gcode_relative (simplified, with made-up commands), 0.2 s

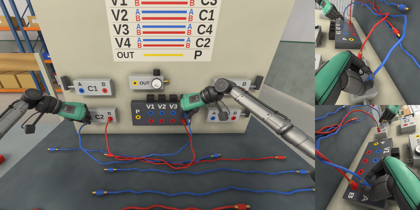R 667 -130 171, 53 -1 -85, 2 100 0, 3, tips 14 33 124, 16 57 126, 7 45 62, -10 44 55, -22 42 50. L 663 340 136, 60 -2 -80, 4 100 0, 2, tips 14 -35 124, 20 -58 127, 7 -45 63, -11 -43 55, -22 -42 51. Base. Head 0 22. Camera 139 0 501, 89 0 -46, 0 -100 0

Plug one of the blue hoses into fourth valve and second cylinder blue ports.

T1 G91 G1 X2.6 Y-0.1 Z0.2 A0.0 B0.0 C0.0 S0.1
T2 G91 G1 X-0.5 Y-0.5 Z-0.5 A0.0 B0.0 C0.0 S0.0
T2 M100 (thumb) 1.1 0.7 -0.5
